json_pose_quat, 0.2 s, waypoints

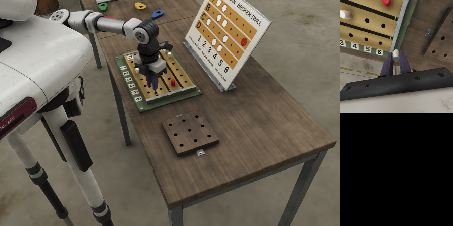R 534 -126 965, -1 0 -100, -15 -99 0, 16. Base. Camera -183 -671 1722, 58 39 -71, 51 -86 -5
{"arm": {"position": [0.534, -0.126, 0.965], "rotation": [0.001, 0.997, -0.075, -0.004], "gripper": 0.016}, "base": [0.000, 0.000, 0.000]}

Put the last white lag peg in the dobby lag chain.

{"arm": {"position": [0.590, -0.046, 0.963], "rotation": [-0.002, 0.997, -0.075, -0.003], "gripper": 0.000}}
